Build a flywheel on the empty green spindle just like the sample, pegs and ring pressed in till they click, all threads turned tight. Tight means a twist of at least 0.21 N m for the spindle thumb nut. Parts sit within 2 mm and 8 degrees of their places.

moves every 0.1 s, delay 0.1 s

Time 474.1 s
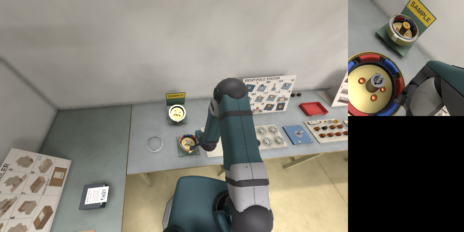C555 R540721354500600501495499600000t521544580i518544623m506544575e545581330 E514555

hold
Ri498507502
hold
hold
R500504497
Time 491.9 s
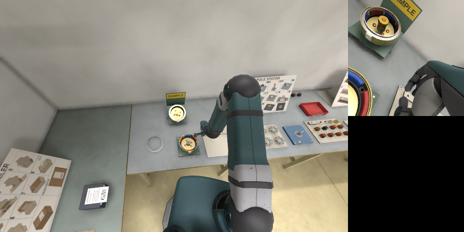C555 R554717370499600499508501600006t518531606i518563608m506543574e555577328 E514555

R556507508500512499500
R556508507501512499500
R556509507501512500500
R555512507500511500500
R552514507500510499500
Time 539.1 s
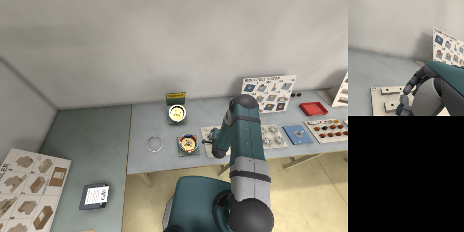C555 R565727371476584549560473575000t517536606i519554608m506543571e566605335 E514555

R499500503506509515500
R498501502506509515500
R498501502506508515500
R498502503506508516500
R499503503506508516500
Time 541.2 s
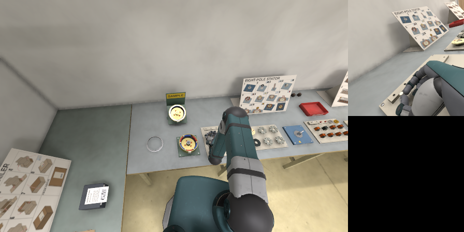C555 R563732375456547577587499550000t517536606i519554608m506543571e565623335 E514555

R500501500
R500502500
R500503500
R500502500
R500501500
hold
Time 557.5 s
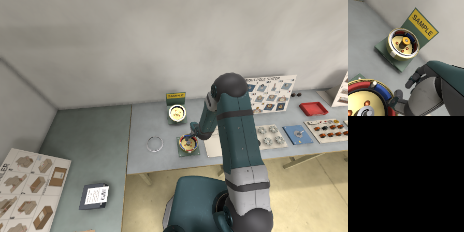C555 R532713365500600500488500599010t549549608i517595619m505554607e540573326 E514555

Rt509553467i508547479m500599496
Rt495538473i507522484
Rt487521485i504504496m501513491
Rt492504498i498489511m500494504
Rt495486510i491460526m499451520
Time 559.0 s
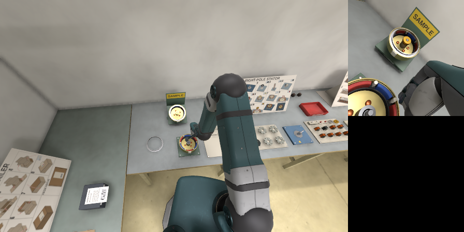C555 R531716365500600500488500599000t522545581i517549625m506543575e540575327 E514555

R500505500
Ri500498499
hold
Ri500498500
hold
hold
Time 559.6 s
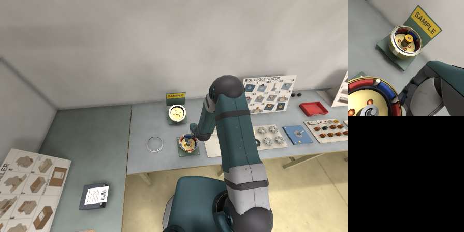C555 R531717365500600500488500599000t521544581i517547624m506543575e540577327 E514555

R500502500i500502501
R500505500i500502501
R500507500
R501507499
R502509499
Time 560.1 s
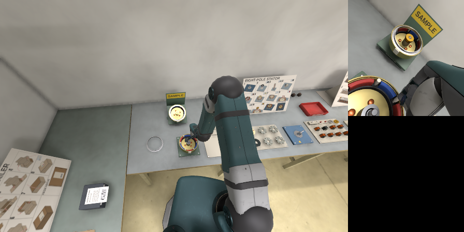C555 R531718365500600500488500599000t521544581i518547624m506543575e540578328 E514555

R502510500i499501500
R503511499
R503511498499501500500
R502511496i499503501
R502511495
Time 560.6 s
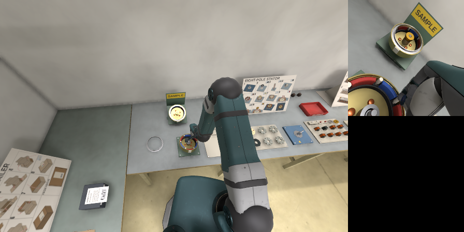C555 R532720366499600501489499599000t521544581i518546623m506543575e540580329 E514555

R501512495
R501513496
R502514497
R503514496
R503514495
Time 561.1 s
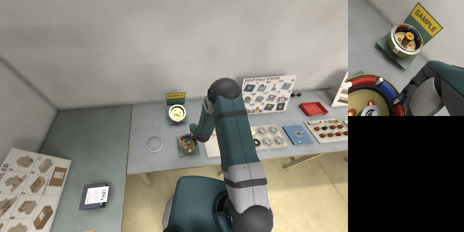C555 R531721367499600502489498599000t521544581i517546624m506543575e540581330 E514555

hold
hold
hold
R502508494
R501503494498499499500
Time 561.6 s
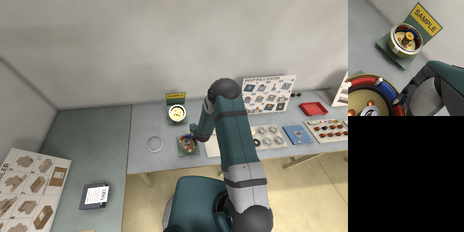C555 R532721367499600502489498599000t521544581i517547624m506543575e540581330 E514555

R501498495i499502500
R500493496i499502500
R501487497
R501482500i500500501
R501485501i500500501
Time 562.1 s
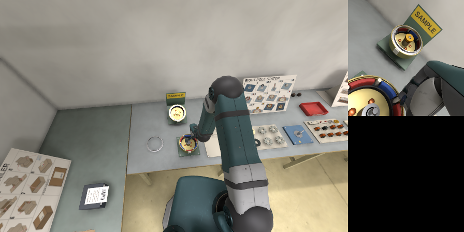C555 R532716364500600500488500599000t521544581i517551625m506543575e540575326 E514555

Ri500499500
R500499500i500497499
hold
hold
hold
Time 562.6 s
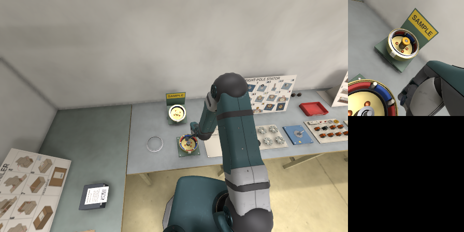C555 R532713365500600500488500599000t521544581i517546624m506543575e540573326 E514555

R500509500
R500517499
R500517499
R500511499
R500507499
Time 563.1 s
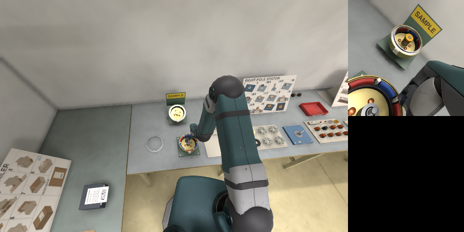C555 R532719364500600500488500599000t521544581i517546624m506543575e540579328 E514555

R501506499
R501506499
hold
hold
hold
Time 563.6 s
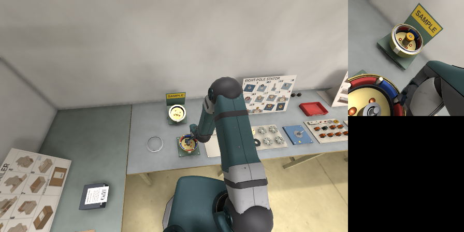C555 R532719365500600501488499599000t521544581i518545624m506543575e540579329 E514555

R502505498
R503505498i499504501
R503507498
R502508498
R502508498i499507502
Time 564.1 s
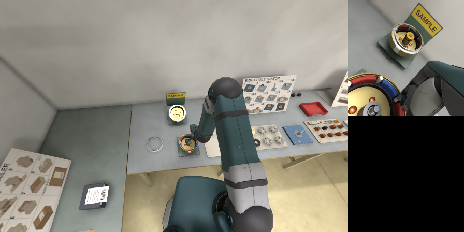C555 R532720365500600501488499599000t521543581i518545623m506543575e540580329 E514555

R502508499i499508502
R502506498i499506502
hold
Ri499506502
Ri499506502
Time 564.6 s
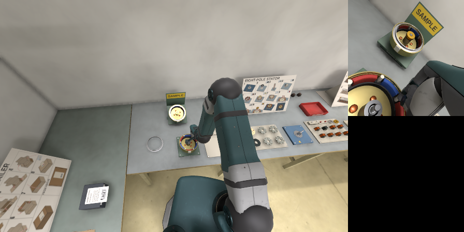C555 R532721365500600501488499599000t521544581i518546624m506543575e540580330 E514555

Ri499507502
hold
hold
hold
R501500499i499507502
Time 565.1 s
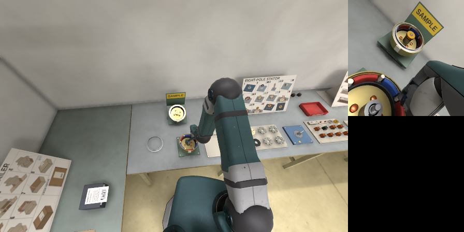C555 R532721365500600501488499599000t521544581i517547624m506543575e540581330 E514555

R500495500
R497488501
R492483501500498500500
R481485499500495500500i499501500
R472491499500493500500i500497499
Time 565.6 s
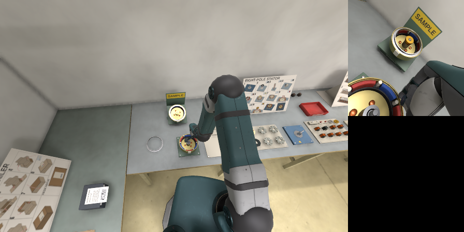C555 R528715364500600500485500599000t521544581i517552626m506543575e537575326 E514555

R471495499500493500500i501496499
R476496499500494500500
R486498499
R494499500
hold
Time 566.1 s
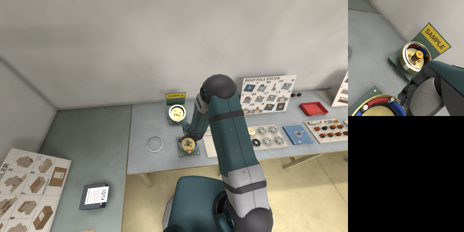C555 R519713364500600500477500597000t521544581i518548625m506543575e532573324 E514555

R499500500
hold
hold
R499509500
R499516500
R499515500500499500500
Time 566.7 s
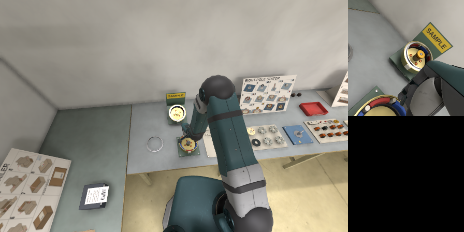C555 R518716364500600500477500597000t521544581i518548625m506543575e531576326 E514555

R500509500
R500507499500500500500
R501507499
R502507499i499501500
R502507498
